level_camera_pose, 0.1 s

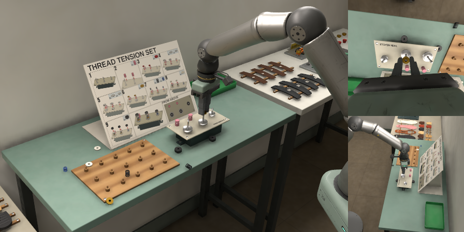R 137 722 1291, 0 100 0, -61 0 -80, 19. Base. Camera 1685, 2 50 86, 100 -4 0
R534681573500600500439500420019 B500500500

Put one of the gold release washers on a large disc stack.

R534681573500600500439500420015
